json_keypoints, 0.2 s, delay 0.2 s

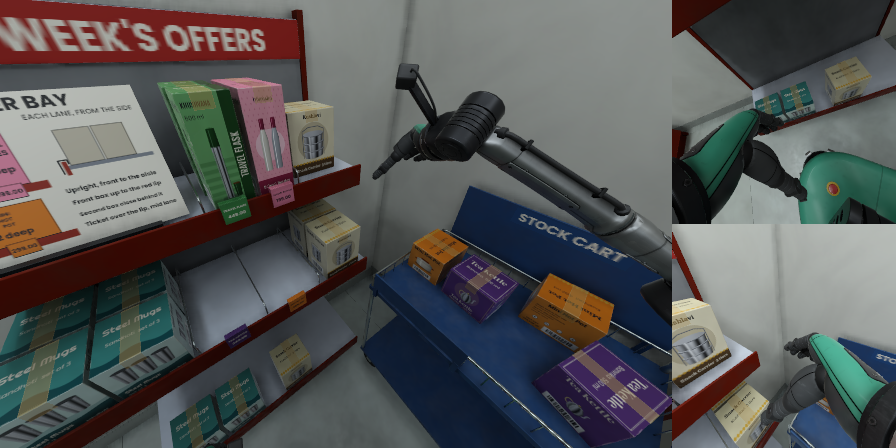R 579 -117 1236, 48 48 -74, 82 -54 18, 96, tips 15 -12 123, 21 105 124, 4 106 125, -12 106 122, -28 103 103. L 164 257 626, -4 -31 -95, -66 -71 26, 96, tips 15 12 123, 21 -106 124, 4 -106 125, -12 -107 122, -28 -104 102. Base. Head 0 36. Camera 100 1 1427, 79 0 -61, 0 -100 0
{"right": {"points": [521.7, -174.4, 1324.7, 531.3, -85.5, 1225.9, 626.5, -148.3, 1246.6], "thumb": [15.2, -12.1, 123.0], "index": [21.0, 105.2, 124.4], "middle": [4.2, 105.9, 125.2], "ring": [-12.0, 106.2, 121.7], "little": [-28.0, 103.1, 103.0]}, "left": {"points": [168.8, 294.2, 739.7, 126.5, 215.9, 640.5, 202.5, 298.3, 610.8], "thumb": [15.1, 12.0, 123.1], "index": [21.1, -105.7, 124.2], "middle": [4.0, -106.2, 125.3], "ring": [-12.5, -106.9, 121.5], "little": [-28.1, -104.4, 102.2]}, "base": [0.0, 0.0, 0.000], "head": [0.001, 0.627]}

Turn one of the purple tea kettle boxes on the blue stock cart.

{"right": {"points": [522.3, -175.0, 1324.3, 531.9, -86.1, 1225.5, 627.1, -148.9, 1246.2], "thumb": [14.8, -12.8, 123.0], "middle": [4.0, 106.0, 125.5], "little": [-28.3, 104.9, 102.5]}, "left": {"points": [169.0, 293.7, 739.9, 126.6, 215.5, 640.6, 202.6, 297.9, 610.9]}, "base": [-15.6, -2.2, -0.134]}
